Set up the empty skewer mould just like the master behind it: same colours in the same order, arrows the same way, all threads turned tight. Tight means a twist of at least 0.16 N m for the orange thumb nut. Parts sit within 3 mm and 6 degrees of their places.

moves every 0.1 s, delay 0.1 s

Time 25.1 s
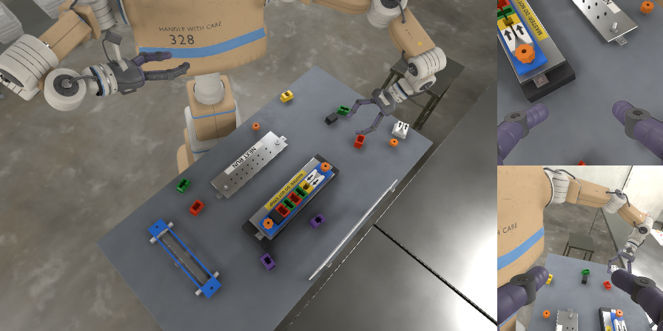C561 R461632387575527560566477429055t500464646i500535647e375637384 L593726412434572478468500595056t500537646i500464647e603650466

L489496497496486508500
L492496498497490505500
L496497500498496502500
hold
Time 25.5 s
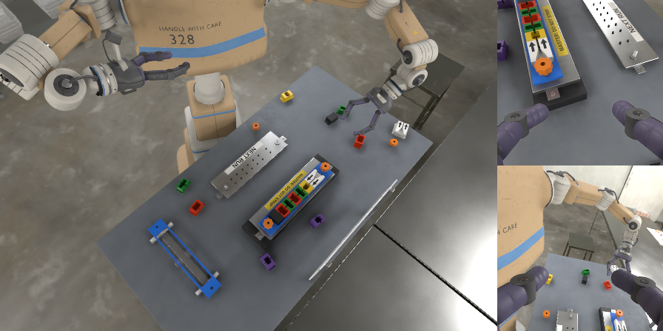C561 R461632388575527560566476429055t500464646i500535647e375637384 L590725410433565465453499588056t500537646i500464647e605653477

L498499501
B500501500
B497506500
B491515500
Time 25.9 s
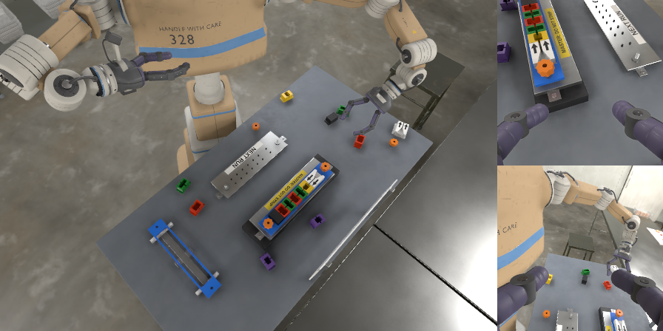C561 R461632388575527560566476429055t500464646i500535647e376637385 L590725410432564464453500588056t500537646i500464647e605653478

B484525499
B479534499
B476540499
B475542499
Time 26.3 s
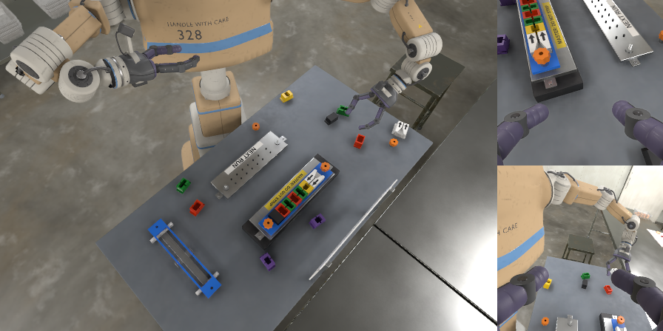C561 R470632397575527560566476429055t500464646i500535647e386637396 L599725420432564464453500588056t500537646i500464647e617653489

B476541499
B478537500
B482530500
B488520500
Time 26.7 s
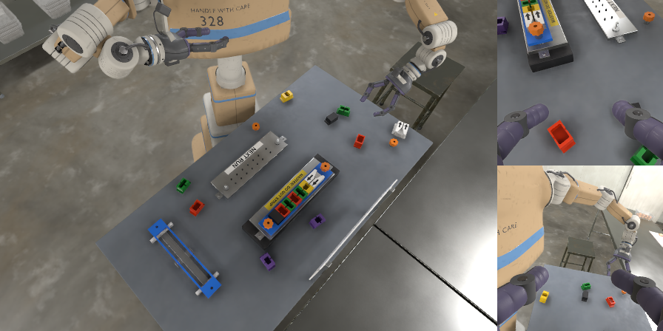C561 R486632412575527560566477428055t500464646i500535647e399637408 L615725434432564464454500589056t500537646i500464647e630653500

B494509500
hold
hold
hold
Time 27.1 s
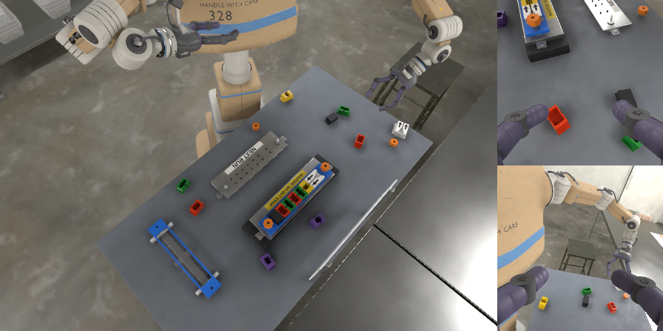C561 R486632413575527560566477428055t500464646i500535647e401636411 L615725435432564465454500589056t500537646i500464647e631653502

hold
hold
hold
hold
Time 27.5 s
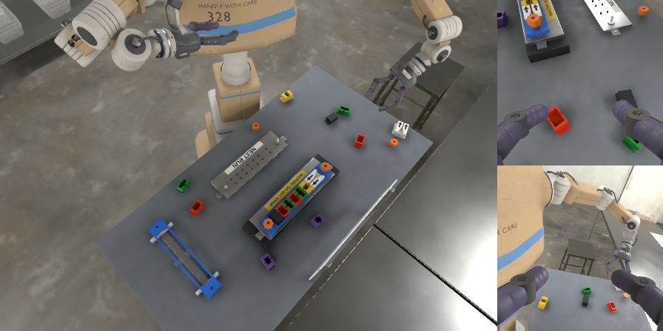C561 R487632414575527560566476428055t500464646i500535647e401637410 L616725436432564464453500588056t500537646i500464647e631653502

hold
hold
hold
R499501502 L499500501
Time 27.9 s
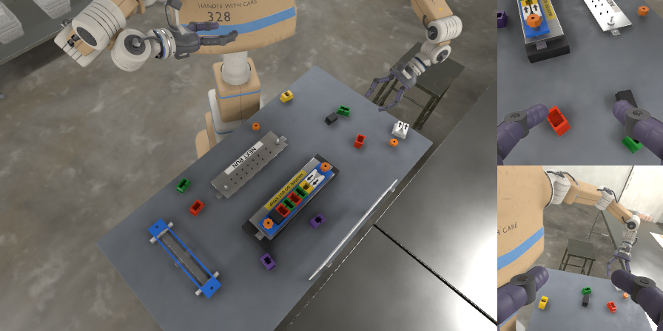C561 R487632413575527560566477428055t500464646i500535647e401637410 L616725435432564465454500589056t500537646i500464647e631653502

R499507502e505509498 L498507501e498516494
R498516502e505517498 L498515501e497529493
R498522502e503522499 L498521502e497535492
R498522502e501521499 L498521501e497533491
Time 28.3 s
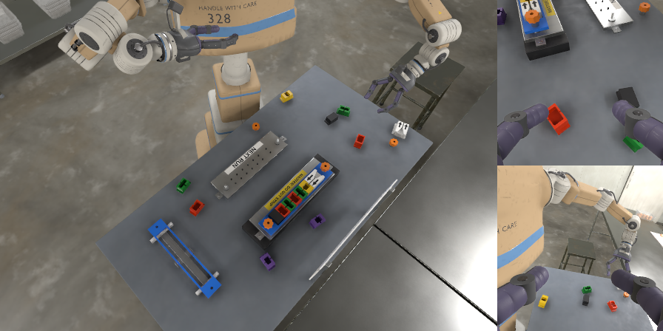C561 R487637413575527560566476428055t500464646i500535647e402643410 L616730435432564464453500588056t500537646i500464647e631662501

R498517502e502518499 L498517501e497530492
R498510502e503511500 L497509501e498523493
Le498512495
hold
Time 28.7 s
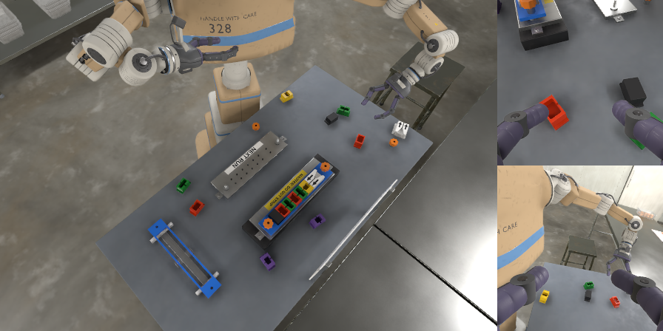C561 R487644413575527560566477428055t500464646i500535647e402649410 L616736435432564464453500588056t500537646i500464647e630672499

hold
hold
L498499501500501499500
L500499500502505495500
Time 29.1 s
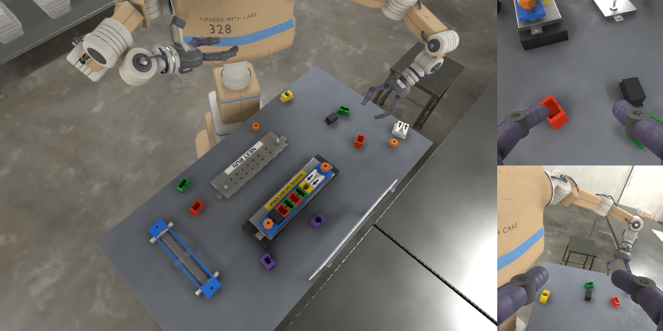C561 R487644413575527560566476428055t500464646i500535647e402649410 L616736435432564465454500589056t500537646i500464647e630672499

L503499499504510491500
L505498499505513489500
L506498499505513488500
L506498500504513488500
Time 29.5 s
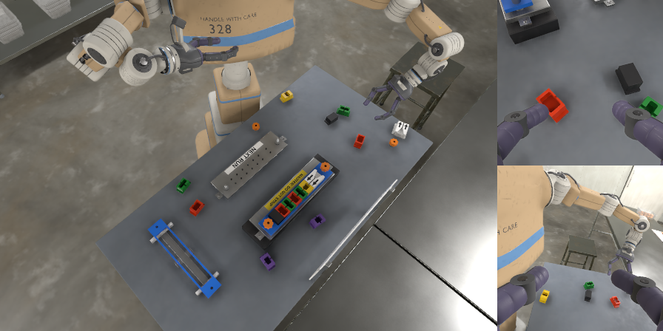C561 R487644413575527560566477428055t500464646i500535647e402649410 L618737435436574478467500594056t500537646i500464647e628665487

L505499500503513488500
L505499500503514488500
L505500500503514489500e491485478
L505499500502513489500e492486483
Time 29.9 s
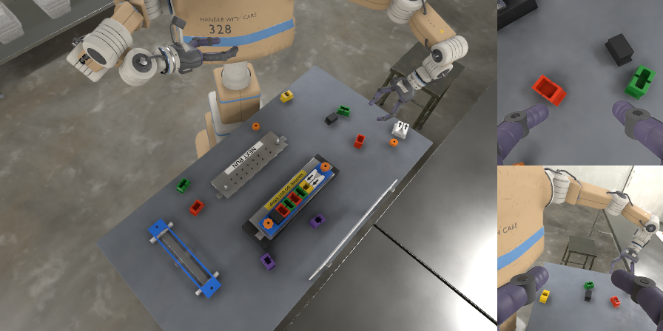C561 R487644413575527560566476428055t500464646i500535647e402649410 L622737435447584492486500599056t500537646i500464647e625658478

L505499501501513489500e493488487
L505499501500513489500e495489490
L505501501500513490500e496491490
L505500500499513491500
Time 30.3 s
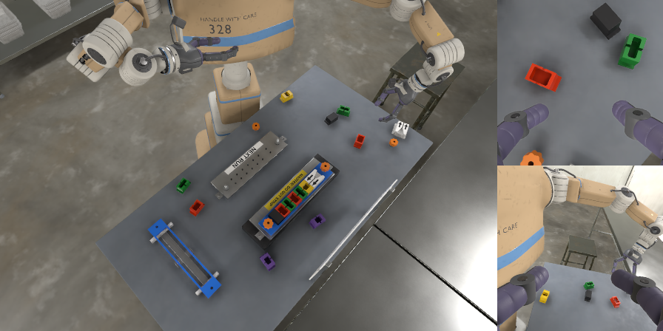C561 R487644413575527560566476428055t500464646i500535647e402649410 L625738434460592502505500600056t500537646i500464647e623653475

L505500500499513491500
L505500501499513491500
L504499501498513491500
L505499501498514492500
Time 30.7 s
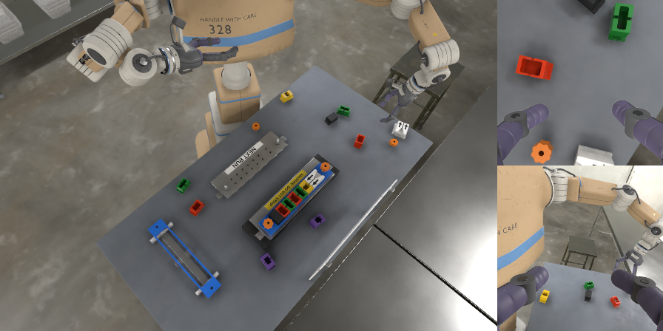C561 R487644413575527560566477428055t500464646i500535647e402649410 L628738434473596507524500597056t500537646i500464647e623651474

L505499501498513493500
L505500500497513493500
L505500500497513493500
L506500501497513494500
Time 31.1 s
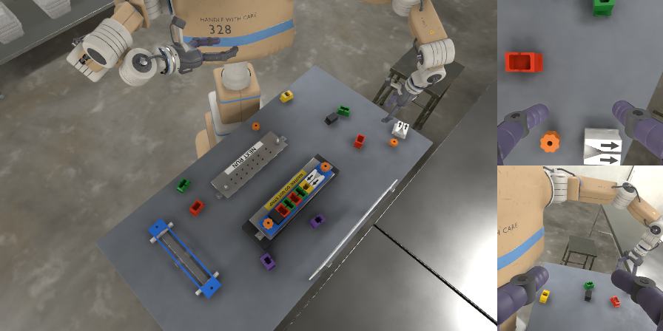C561 R487644413575527560566477428055t500464646i500535647e402649410 L631739434484598507543500590056t500537646i500464647e623649476

L506500501497513495500
L506500501497513495500
L505499501497513495500
L505500501496513496500
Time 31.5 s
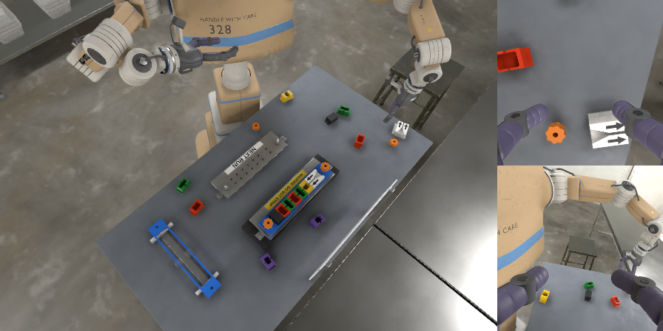C561 R487644413575527560566476428055t500464646i500535647e402649410 L635740433493600506560500580056t500537646i500464647e624648478

L506500501496513496500
L507500501497513496500
L506500500497513497500
L506500500497513498500
